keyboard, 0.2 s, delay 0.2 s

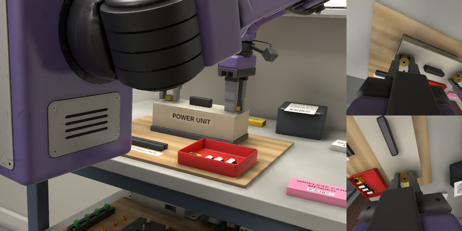R 157 191 941, 0 100 1, 62 0 79, 25. L 0 189 1035, 0 100 0, 94 1 -35, 27. Base. Camera 288, 1 23 97, 100 -5 0

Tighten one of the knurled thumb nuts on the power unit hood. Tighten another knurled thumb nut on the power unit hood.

R> a1 e24 x3 L> e24 x6
